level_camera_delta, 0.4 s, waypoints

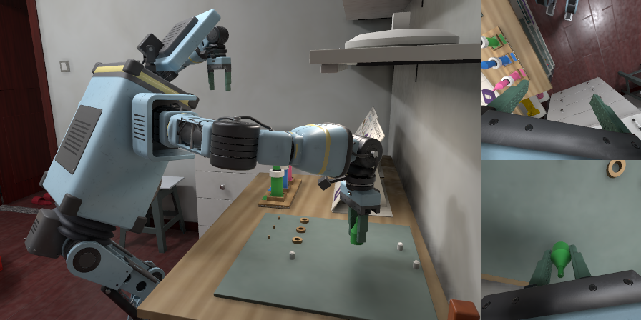R 274 400 829, 0 100 0, -18 0 98, 31. L -88 73 1559, 0 100 0, -60 0 80, 110. Base. Camera 476, -1 24 97, 100 3 0

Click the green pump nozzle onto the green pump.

R452445642500500500469 L500500500 B500500500
